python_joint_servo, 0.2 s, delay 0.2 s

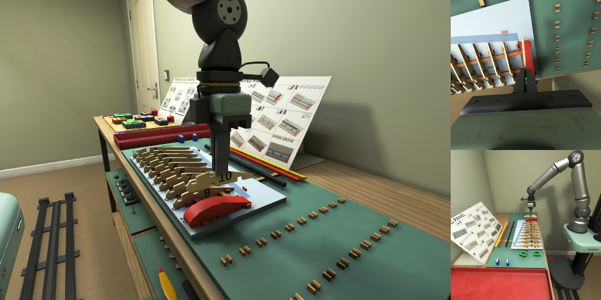R joints 28 15 12 115 -4 50 -6, 456 -127 111, 0 0 -100, -12 -99 0, 3. Torso joints 488. Camera 265 -420 250, 54 78 -30, 82 -57 1
arm.servo_j([0.486, 0.264, 0.218, 2.007, -0.077, 0.873, -0.107])
arm.gripper.move(0.003)
torso.move(0.488)

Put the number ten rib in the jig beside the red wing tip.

arm.servo_j([0.490, 0.269, 0.237, 2.054, -0.081, 0.830, -0.196])
arm.gripper.move(0.000)
